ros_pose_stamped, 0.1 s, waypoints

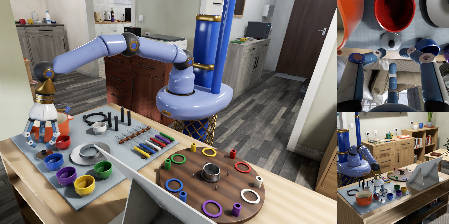R 757 -118 73, 27 3 -96, 40 90 14, 32, tips 0 -24 147, 21 12 146, -21 12 146. Base. Camera 997 620 531, -72 -54 -44, -62 79 6
pose: {position: {x: 0.7571, y: -0.1177, z: 0.0731}, orientation: {x: 0.213, y: 0.967, z: 0.045, w: 0.130}}
gripper: {position: 0.0325}
thumb: {thumb_x: 0.0000, thumb_y: -0.0243, thumb_z: 0.1466}
index: {index_x: 0.0211, index_y: 0.0123, index_z: 0.1464}
middle: {middle_x: -0.0208, middle_y: 0.0120, middle_z: 0.1463}
base: {forward: 0.0000, left: 0.0000, turn_left: 0.000}

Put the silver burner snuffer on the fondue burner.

pose: {position: {x: 0.7542, y: -0.1206, z: 0.0483}, orientation: {x: 0.210, y: 0.968, z: 0.045, w: 0.128}}
gripper: {position: 0.0327}
thumb: {thumb_x: 0.0000, thumb_y: -0.0245, thumb_z: 0.1467}
index: {index_x: 0.0209, index_y: 0.0127, index_z: 0.1466}
middle: {middle_x: -0.0211, middle_y: 0.0121, middle_z: 0.1464}
base: {forward: 0.0002, left: -0.0008, turn_left: 0.000}
